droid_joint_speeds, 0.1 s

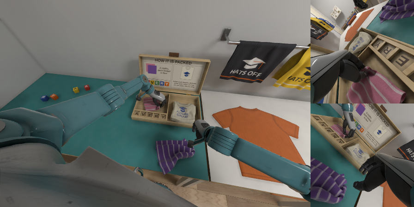R joints 57 29 -87 112 20 -72 69, 419 -42 891, 0 0 -100, 94 34 0, 37, tips 15 21 125, 21 73 125, 4 73 125. L joints 55 16 -38 25 83 -61 -94, 576 223 806, 9 0 -100, -27 96 -3, 0, tips 17 -43 123, 22 -58 125, 5 -57 124. Torso joints 382. Base. Head 25 51. Camera 114 33 1433, 57 27 -77, 43 -90 0

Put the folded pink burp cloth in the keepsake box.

[0.00, 0.00, 0.00, 0.00, 0.00, 0.00, 0.00, 0.62, 0.000, 0.000, 0.000, 0.000, 0.000, 0.000, 0.000, 0.000, 0.000, -0.04, -0.01, 0.06, 0.03, 0.05, 0.03, -0.05, 0.87, -0.001, 0.056, 0.012, -0.001, -0.041, 0.005, 0.004, -0.022, 0.007, 0.000, 0.000, 0.000, 0.00, 0.00, 0.00]
